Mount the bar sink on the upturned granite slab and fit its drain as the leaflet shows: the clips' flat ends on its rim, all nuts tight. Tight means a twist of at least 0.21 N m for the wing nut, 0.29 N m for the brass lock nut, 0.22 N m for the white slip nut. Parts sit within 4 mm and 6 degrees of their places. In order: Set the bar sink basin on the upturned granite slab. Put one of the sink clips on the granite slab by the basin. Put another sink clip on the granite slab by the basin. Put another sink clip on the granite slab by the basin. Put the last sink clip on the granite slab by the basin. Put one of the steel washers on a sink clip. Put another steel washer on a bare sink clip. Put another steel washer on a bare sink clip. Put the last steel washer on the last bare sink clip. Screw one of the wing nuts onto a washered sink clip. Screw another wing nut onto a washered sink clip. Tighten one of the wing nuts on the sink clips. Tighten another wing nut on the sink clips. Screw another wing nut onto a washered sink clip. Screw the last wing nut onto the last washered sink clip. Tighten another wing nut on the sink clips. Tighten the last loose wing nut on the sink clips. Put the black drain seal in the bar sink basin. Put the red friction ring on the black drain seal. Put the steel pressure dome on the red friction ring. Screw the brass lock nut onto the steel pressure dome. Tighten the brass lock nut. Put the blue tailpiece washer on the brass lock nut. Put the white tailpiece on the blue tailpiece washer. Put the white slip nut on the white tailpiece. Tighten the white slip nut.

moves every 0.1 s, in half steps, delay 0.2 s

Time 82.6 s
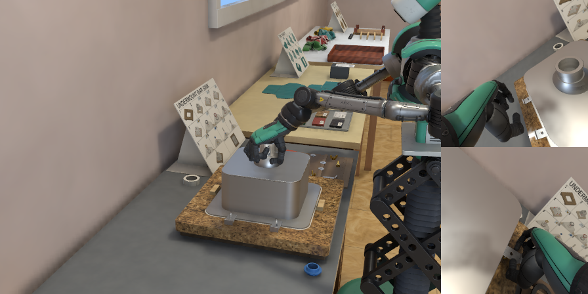C521 R534666638500600500404500529010t518530606i518564608m506545563r490543556l478542550e617618694 L531629556500600500597500477013t517473606i517433607m507457574r491460566l479461560e623576499

hold
R500500500
R501502498497500501500
R503504499
R502506501
R500506500
R500506500
hold
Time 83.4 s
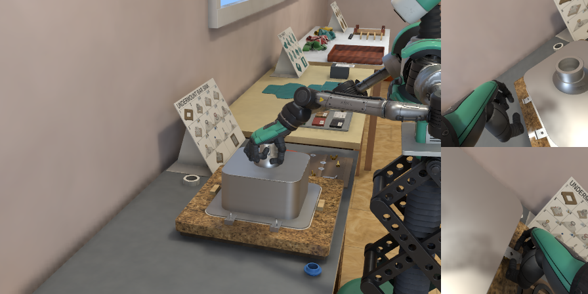C521 R534667638499600498404500529010t518530606i518564608m506545563r490543556l478542550e617619694 L531629556500600500597500477013t517473606i517433607m507457574r491460566l479461560e623576499

hold
hold
R500506500
R500514500
R500518500
R500516500
